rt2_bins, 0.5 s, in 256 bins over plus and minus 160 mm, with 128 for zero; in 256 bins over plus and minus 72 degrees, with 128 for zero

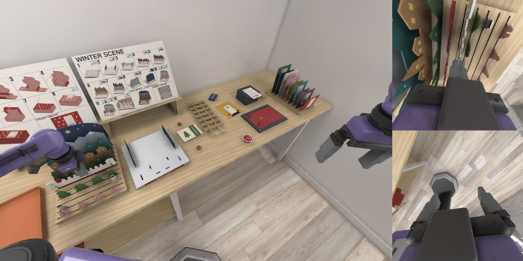R 400 -320 361, 0 0 -100, 0 -100 0, 94. L 362 527 101, 1 0 -100, -78 -63 -1, 2. Base. Camera 128 13 702, 67 11 -74, 16 -99 0

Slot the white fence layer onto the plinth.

0 128 128 128 128 128 128 0 190 48 142 128 128 129 254 128 128 128
